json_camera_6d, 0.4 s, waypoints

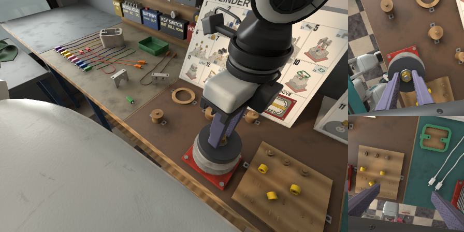R 339 143 221, 0 64 77, 79 47 -39, 128. L 101 42 340, 0 63 77, 76 -50 41, 31. Base. Camera 1253, 0 -64 -77
{"right": {"position": [0.339, 0.143, 0.221], "rotation": [0.614, -0.609, 0.502, 0.789, 0.475, -0.390], "gripper": 0.128}, "left": {"position": [0.101, 0.042, 0.340], "rotation": [-0.647, -0.591, 0.482, 0.762, -0.498, 0.413], "gripper": 0.031}, "base": [0.000, 0.000, 0.000]}

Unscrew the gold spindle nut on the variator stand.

{"right": {"position": [0.339, 0.143, 0.221], "rotation": [0.614, -0.609, 0.502, 0.789, 0.475, -0.390], "gripper": 0.128}, "left": {"position": [0.102, 0.042, 0.340], "rotation": [-0.585, -0.628, 0.514, 0.811, -0.451, 0.372], "gripper": 0.031}, "base": [0.000, 0.000, 0.001]}
